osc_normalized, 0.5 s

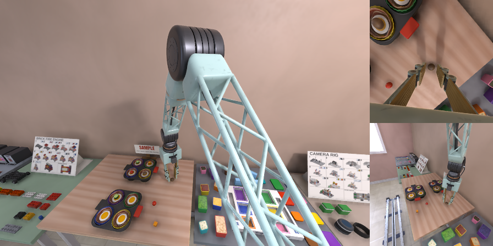R 668 382 889, 0 0 -100, 58 -81 0, 40. Base. Camera 71 221 1597, 89 11 -44, 12 -99 0

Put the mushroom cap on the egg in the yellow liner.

[-0.001, 0.004, -0.056, 0.000, 0.000, 0.000, 0.55, 0.000, 0.000, 0.000]
